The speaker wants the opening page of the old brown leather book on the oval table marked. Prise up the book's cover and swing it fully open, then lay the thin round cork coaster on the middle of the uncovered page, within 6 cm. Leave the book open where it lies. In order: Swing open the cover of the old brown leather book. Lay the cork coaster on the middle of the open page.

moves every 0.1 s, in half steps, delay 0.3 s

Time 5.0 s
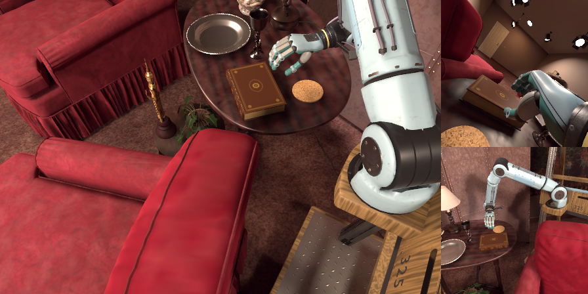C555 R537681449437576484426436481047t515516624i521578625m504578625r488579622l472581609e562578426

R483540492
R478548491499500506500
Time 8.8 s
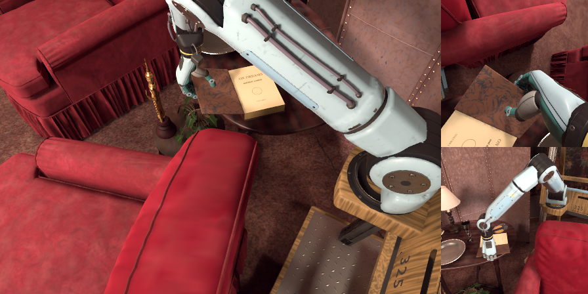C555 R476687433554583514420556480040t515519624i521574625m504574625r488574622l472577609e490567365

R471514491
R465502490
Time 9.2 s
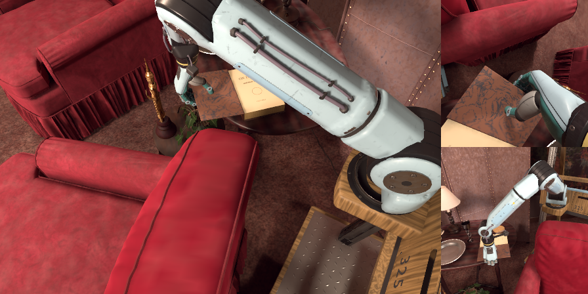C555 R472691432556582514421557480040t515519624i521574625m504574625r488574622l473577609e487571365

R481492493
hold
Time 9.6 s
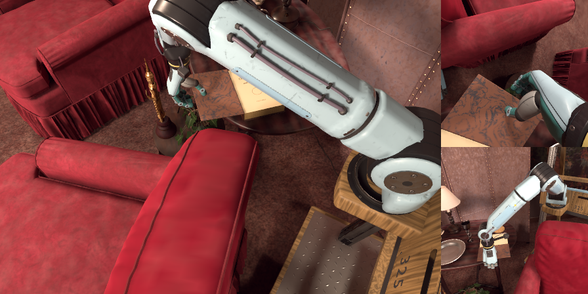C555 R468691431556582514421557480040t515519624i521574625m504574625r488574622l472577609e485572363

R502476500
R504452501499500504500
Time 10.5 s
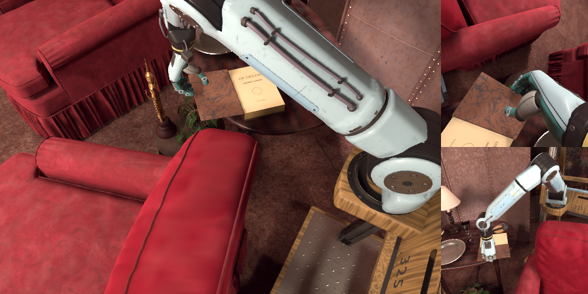C555 R476676433549587507414550489040t515519624i521574625m504574625r488574622l472577609e495559364

R637500520502542519500
R640504516504542519500
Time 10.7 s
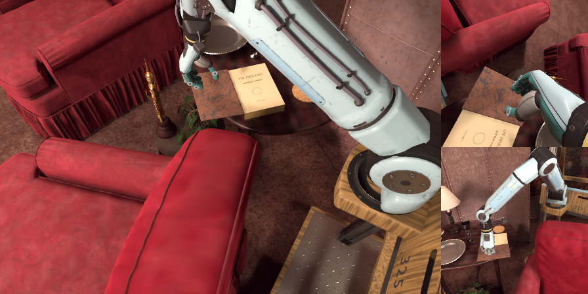C555 R484674435546589502411546497040t515519624i521574625m504574625r488574622l472577609e501554368

R640506515504542517500
R640510515504540517500
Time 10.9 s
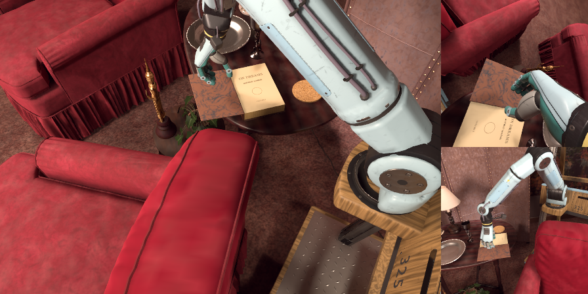C555 R497674437540592495409540510040t515519624i521574625m504574625r488574622l472577609e507550371

R640512516507540516500
R639516520507538516500
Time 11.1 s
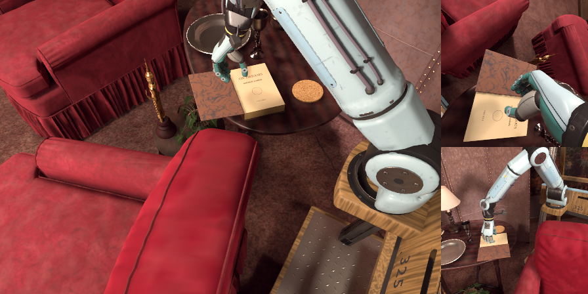C555 R506675438535593493409536519040t515519624i521574625m504574625r488574622l472577609e514547376

R634522523507536514500
R624532531507532512500
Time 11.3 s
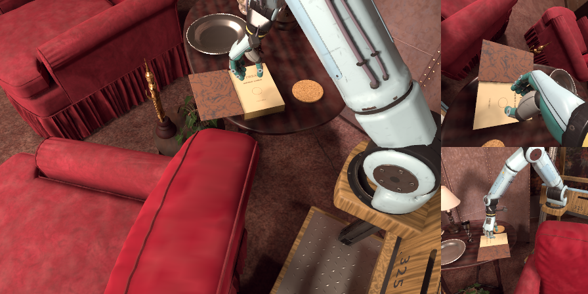C555 R517676440529595490410531530040t515519624i521574625m504574625r488574622l472577609e520545380

R611544534506528510500
R590556536506522508500
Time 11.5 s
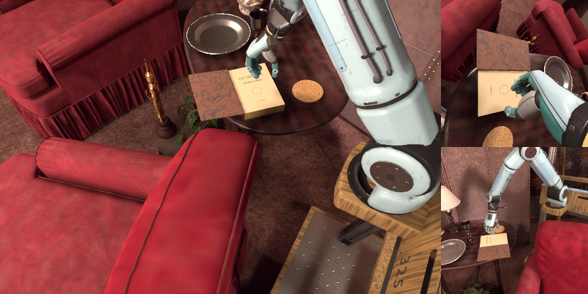C555 R528678441524597489412526541040t515519624i521574625m504574625r488574622l472577609e526545386

R571560531504516507500
R547554526
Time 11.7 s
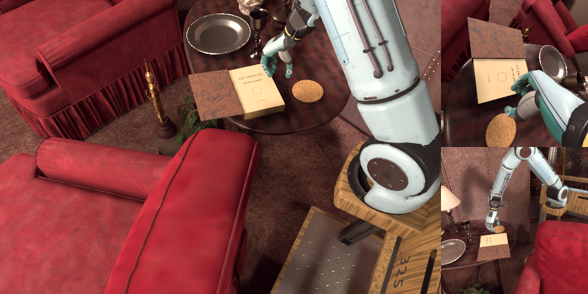C555 R538681444519598489416522549040t515519624i521574625m504574625r488574622l472577609e530547392

R531540518501506502500
R516524510
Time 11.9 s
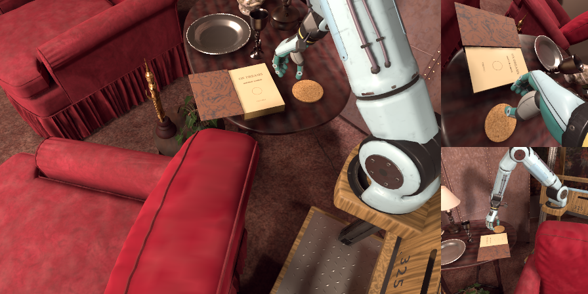C555 R546686447516598489419520555040t515519624i521574625m504574625r488574622l472577609e533552399

hold
hold
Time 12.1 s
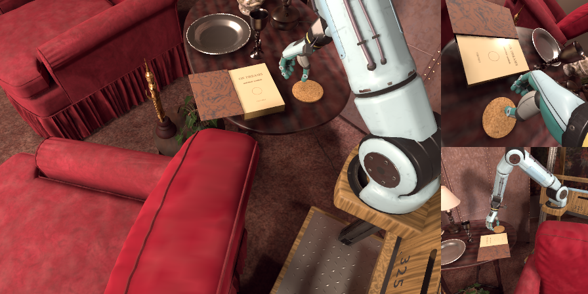C555 R550690450515598489420518557040t515519624i521574625m504574625r488574622l472577609e534556403

hold
hold
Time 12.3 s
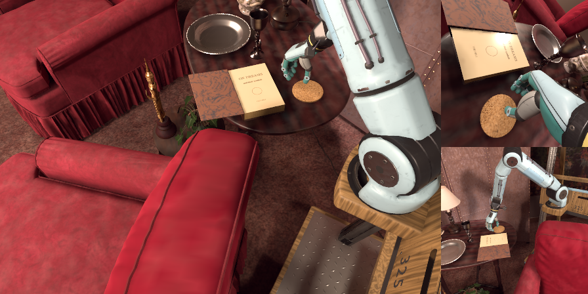C555 R551692450514598489420518558040t515519624i521574625m504574625r488574622l472577609e534557404

R499506498502500500500
R501516496
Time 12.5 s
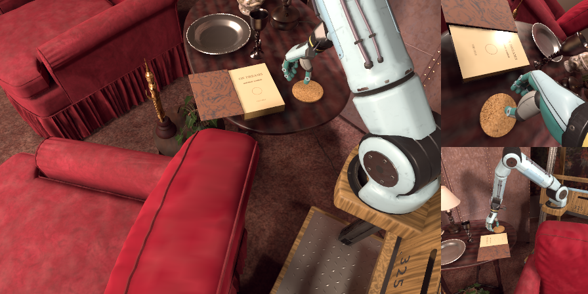C555 R551693451514598489420518558040t515519624i521574625m504574625r488574622l472577609e534557404

R506524491
R513526487
R523518479
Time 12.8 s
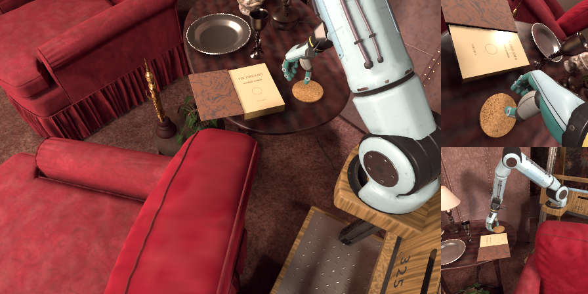C555 R551693451514598490420518558040t515519624i521574625m504574625r488574622l472577609e534558405

R533510473
R548502464
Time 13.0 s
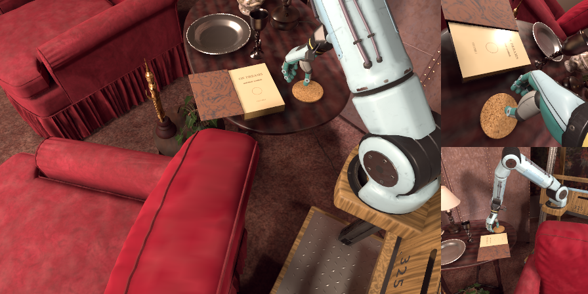C555 R552696450514598490420517558040t515519624i521574625m504574625r488574622l472577609e534560407

R560500455
R572498447
